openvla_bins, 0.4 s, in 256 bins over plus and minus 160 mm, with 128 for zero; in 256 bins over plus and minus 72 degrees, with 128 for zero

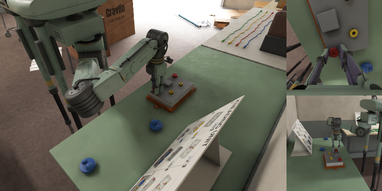R 63 -38 874, 3 75 66, 53 55 -65, 31. Base. Camera 622, -3 -75 -66

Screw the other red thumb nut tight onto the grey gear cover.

128 128 128 128 129 129 37 128 128 128
